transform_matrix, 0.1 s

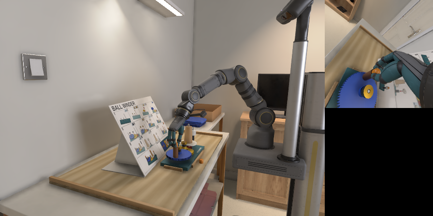R 373 438 111, 1 1 -100, 33 94 1, 10, tips 14 27 104, 20 49 105, 6 49 105. Base. Camera 68 1223 391, 42 -90 -15, -91 -42 1
matrix: -0.944 0.330 0.007 0.373 0.330 0.944 0.010 0.438 -0.004 0.012 -1.000 0.111; gripper: 0.010; thumb: 0.014 0.027 0.104; index: 0.020 0.049 0.105; middle: 0.006 0.049 0.105
base: 0.000 0.000 0.000

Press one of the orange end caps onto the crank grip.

matrix: -0.944 0.330 0.003 0.373 0.330 0.944 0.004 0.437 -0.001 0.005 -1.000 0.110; gripper: 0.000; thumb: 0.012 0.041 0.099; index: 0.019 0.044 0.103; middle: 0.004 0.039 0.100
